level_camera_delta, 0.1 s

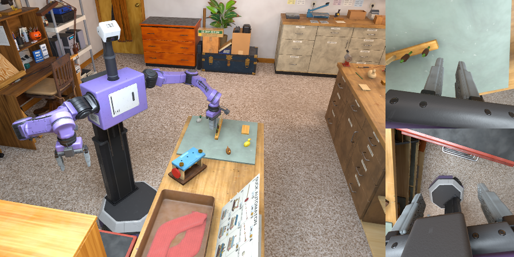R -499 797 917, 0 100 0, -97 0 -25, 94. L 120 995 1500, 0 100 1, -63 1 -78, 24. Base. Camera 1130, 0 56 83, 100 1 0

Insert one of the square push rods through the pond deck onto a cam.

R500500500 L520506555500476500500
